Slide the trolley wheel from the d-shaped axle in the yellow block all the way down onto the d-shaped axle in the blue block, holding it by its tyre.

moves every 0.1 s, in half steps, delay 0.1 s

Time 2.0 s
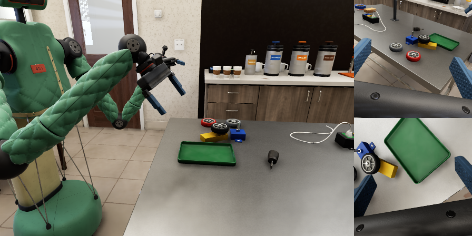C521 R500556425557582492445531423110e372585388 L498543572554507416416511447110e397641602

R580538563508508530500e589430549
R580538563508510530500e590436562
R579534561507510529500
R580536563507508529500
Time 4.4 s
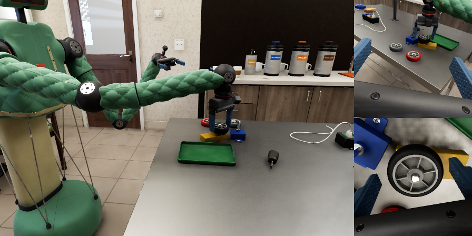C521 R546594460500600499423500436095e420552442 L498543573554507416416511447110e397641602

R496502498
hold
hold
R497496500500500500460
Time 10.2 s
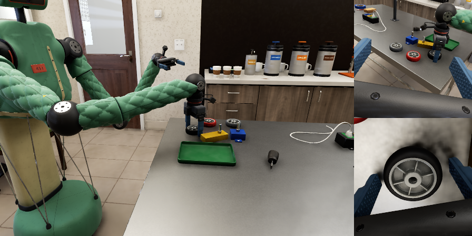C521 R519604475500600500544500410095e407564417 L498543573554507416416511447110e397641602

R497496500500578500500
R496498498500592500500
R497498500500602500500e504528529
R497496500500606500500
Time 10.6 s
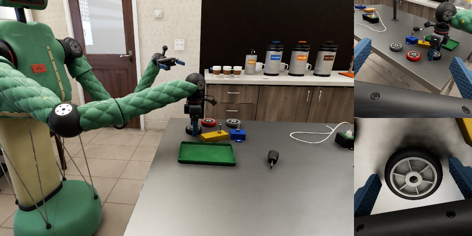C521 R519603475500600500493500400095e407566419 L498543573554507416416511447110e397641602

R497498500500598500500
R499496499499586499500
R497496500496570496500
R497496497486548491500e503512519
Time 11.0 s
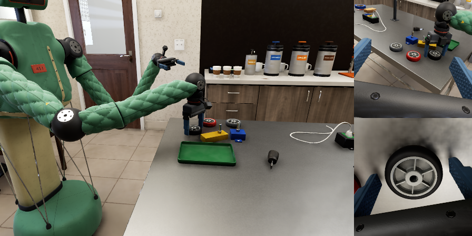C521 R519603475500600500430500429095e406572422 L498543573554507416416511447110e397641602

R499494496480534486500
R499494499475528484500e510482505
R499496496474526486500e516464499
R499496496474526489500e518462505
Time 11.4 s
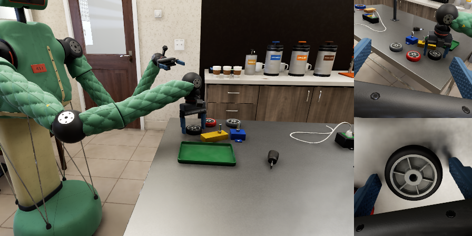C521 R519603475507599487412500453095e406572422 L498543573554507416416511447110e397641602

R497500497476524492500e519462510
R497498497481520493500e519460510
R497496497488512495500e516468509
R497496497495506497500
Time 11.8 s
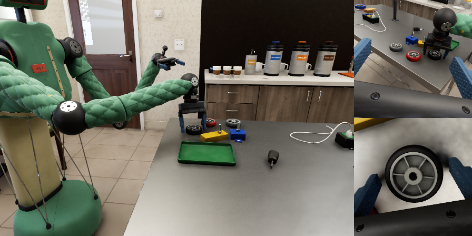C521 R519603474510594469405500468095e409564421 L498543573554507416416511447110e397641602

hold
R496498498
hold
hold
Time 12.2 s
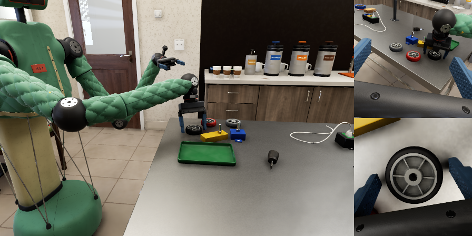C521 R519603474511593466404500471095e409562421 L498543573554507416416511447110e397641602

hold
R496494498
hold
hold
hold
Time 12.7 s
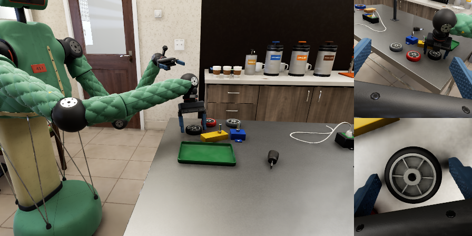C521 R519603474511593466404500471095e409562421 L498543573554507416416511447110e397641602

R497496500500500500460
R497496500500500500460
R497496500500500500460
R497498500500500500460
R497498500500500500490
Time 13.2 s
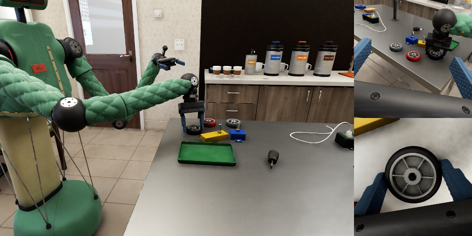C521 R519603474510593466404500471074e409562421 L498543573554507416416511447110e397641602

R497498500500500500490
R497492500500498500490
R497482500500496500500
R499462499500492500500
R499438499500486500500
R501418499500478500500
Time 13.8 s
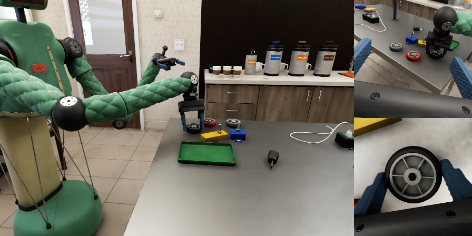C521 R519600474511593466405500468074e410560420 L498543573554507416416511447110e397641602

R509408498500470500500
R519420494500466500500
R535436488501462499500
R545462484501462499500
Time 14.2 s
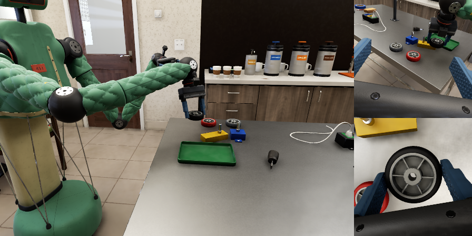C521 R522583474518593469414500450074e411550417 L497543573554507416416511447110e397641602

R552478483500462500500
R556488482500460500500
R558492481500460497500
R555496480500460497500
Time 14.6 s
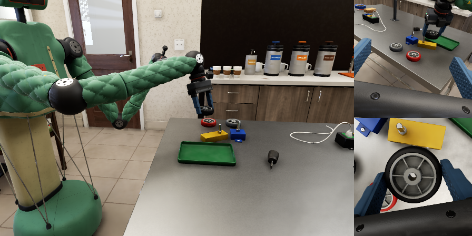C521 R533578471525594475431499428074e412544418 L498543573554507416416511447110e397641602

R552496483500460497500
R549494486501460499500
R545494487501460499500
R542496487500460500500
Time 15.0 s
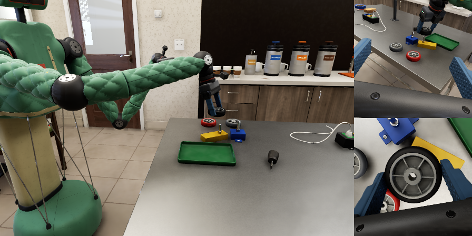C521 R544578467531594484455500411074e414542420 L498543573554507416416511447110e397641602

R539498487499460499500
R539496489500460497500
R538496488501460499500
R538496488500460500500
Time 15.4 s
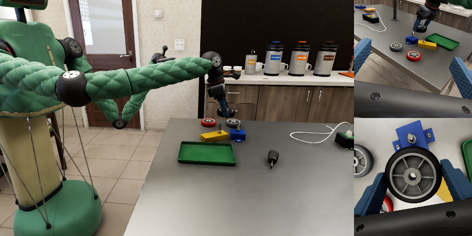C521 R554578465535593493482500402074e416540424 L498543573554507416416511447110e397641602

R538496488500462500500
R536500489500462497500
R530510489500466497500
R522518491500474500500
